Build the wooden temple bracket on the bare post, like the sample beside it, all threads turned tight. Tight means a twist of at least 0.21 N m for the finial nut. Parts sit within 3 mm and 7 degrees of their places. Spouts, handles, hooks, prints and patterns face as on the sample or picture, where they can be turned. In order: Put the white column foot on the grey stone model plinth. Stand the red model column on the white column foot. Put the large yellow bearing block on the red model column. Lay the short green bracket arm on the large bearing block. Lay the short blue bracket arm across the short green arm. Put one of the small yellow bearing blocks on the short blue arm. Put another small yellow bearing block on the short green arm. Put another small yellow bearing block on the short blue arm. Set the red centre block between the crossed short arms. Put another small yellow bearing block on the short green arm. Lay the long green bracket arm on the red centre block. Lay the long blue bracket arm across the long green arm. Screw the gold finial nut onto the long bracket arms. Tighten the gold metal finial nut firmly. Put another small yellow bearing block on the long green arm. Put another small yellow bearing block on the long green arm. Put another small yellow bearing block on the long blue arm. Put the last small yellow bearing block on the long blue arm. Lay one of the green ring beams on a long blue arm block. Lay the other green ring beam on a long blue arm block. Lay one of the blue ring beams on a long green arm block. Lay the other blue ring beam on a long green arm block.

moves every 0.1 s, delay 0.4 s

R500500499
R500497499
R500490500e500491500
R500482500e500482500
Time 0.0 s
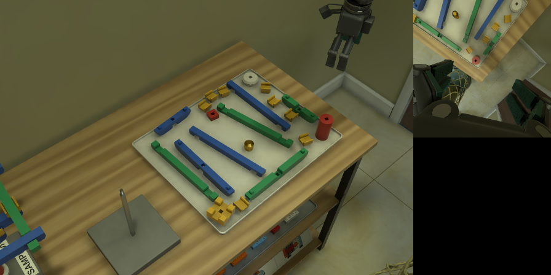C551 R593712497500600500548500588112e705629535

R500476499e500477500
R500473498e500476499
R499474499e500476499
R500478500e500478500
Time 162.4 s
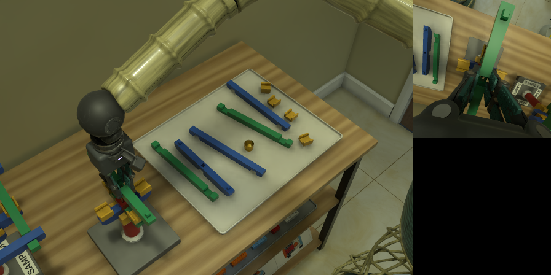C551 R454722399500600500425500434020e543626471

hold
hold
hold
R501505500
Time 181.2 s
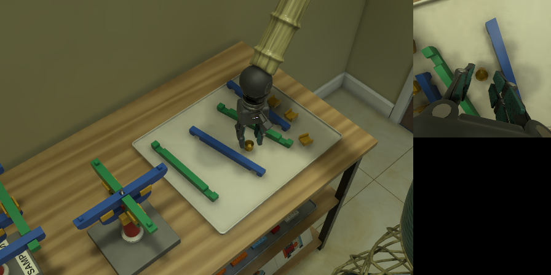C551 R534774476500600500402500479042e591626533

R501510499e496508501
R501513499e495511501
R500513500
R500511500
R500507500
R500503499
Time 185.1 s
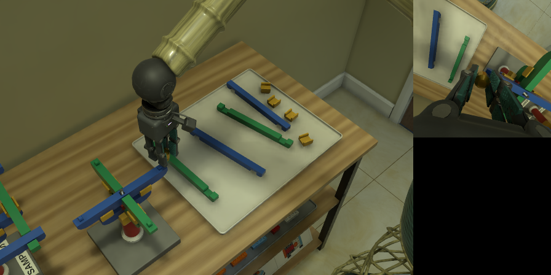C551 R475721420501600500443500418027e560616495

R478492479500492500500
R483496484500494501500
R487500488500495501500
R493507493
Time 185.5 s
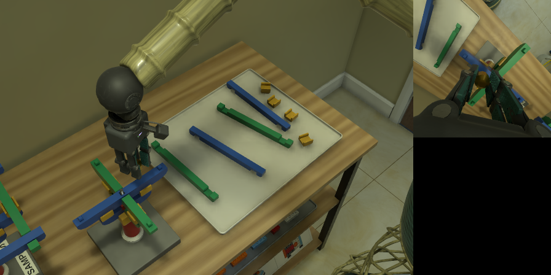C551 R461714407500600500458500409027e550619482

R497513497500499500500e495511498
R499514499
R500511500
R500505500
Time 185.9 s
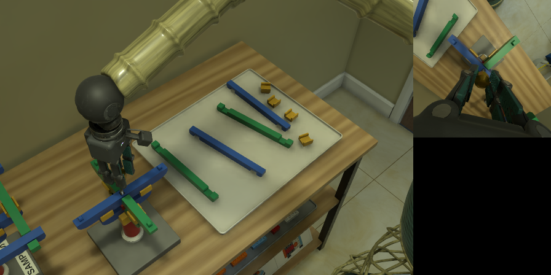C551 R454714400500600500466500406027e545622473

R501502499
R501501500
hold
R500500500
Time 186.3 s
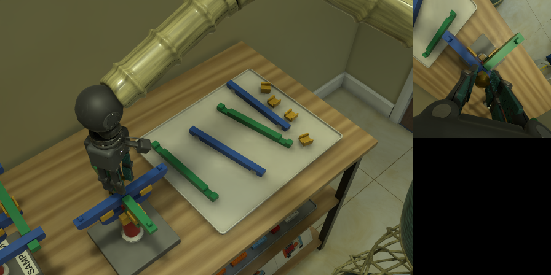C551 R454719400500600500467500406027e544626472

hold
hold
hold
hold
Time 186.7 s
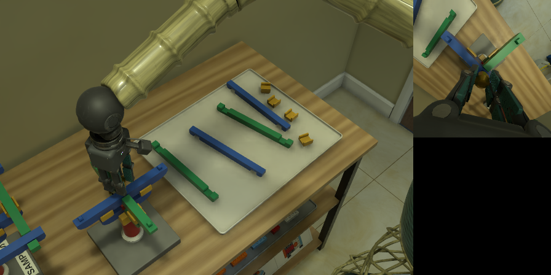C551 R454720400500600500467500406027e544626472

hold
R500500500
R500503500
R500505500
R500505500
R501505499
R501505499
R500505500
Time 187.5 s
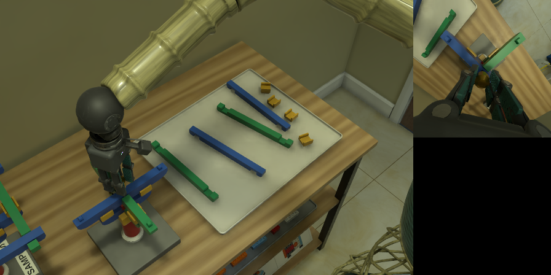C551 R454720400500600500467500406027e543627472

R500504500
R500504500
R500504500
R500503500
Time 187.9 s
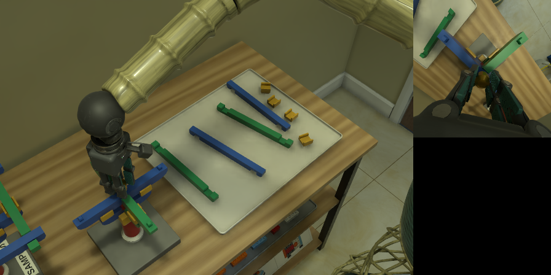C551 R454723400500600500467500406027e543628472

R500499500
hold
hold
hold
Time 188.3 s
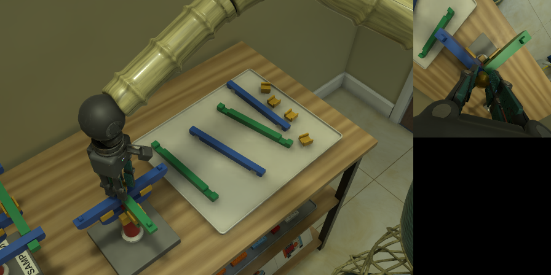C551 R454725400500600500467500406027e543629472

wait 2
R500499500500502500500
R500499500500515500500
R500499500500530500500
R500499500500541500500e502488491
R500499499500549500500
R500499499500552500500
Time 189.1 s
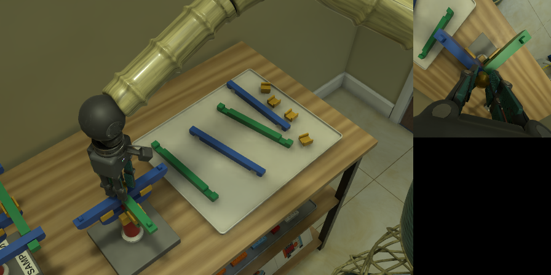C551 R454725400500600500465500406027e543629472

R500499499500552500500e503484487
R500499499500552500500
R500499499499552500500
R500499499499552501500e504482482
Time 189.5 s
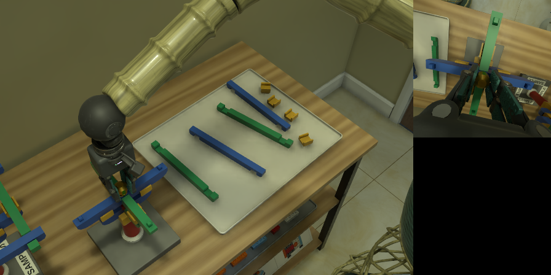C551 R454725400500600500414500448027e543623468

R500499499500552500500
R500499499500552500500e504484479
R499499499500552500500
R499499499500552500500
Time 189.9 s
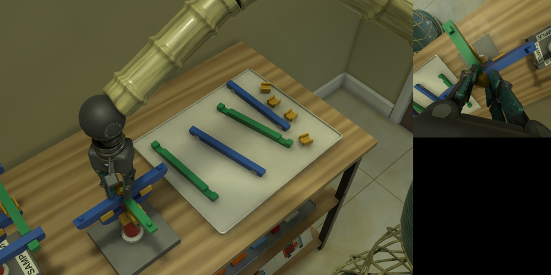C551 R454725400500600499403500524027e545616461

R499499499500552500500e505485474
R499498499500552501500
R499498499499552501500
R499498499499552501500e505489473
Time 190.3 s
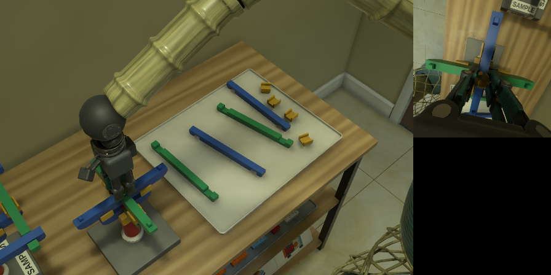C551 R454725400500600500448500586027e546609452

R499498499500553501500
R499498499499552501500
R499498499499552501500e505492470
R499498499500549501500e503496482
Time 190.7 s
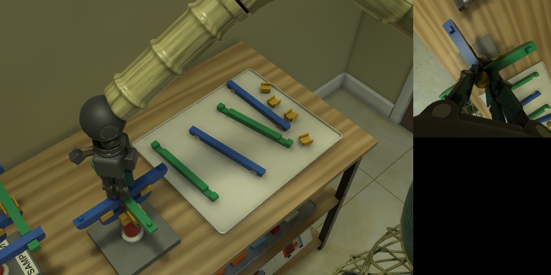C551 R454725400500600500514500599027e548603440

R499498499500546501500e502497491
R499498499499545501500e501498496
R499498499499546501500e500499500
R499498499499546501500e500500504
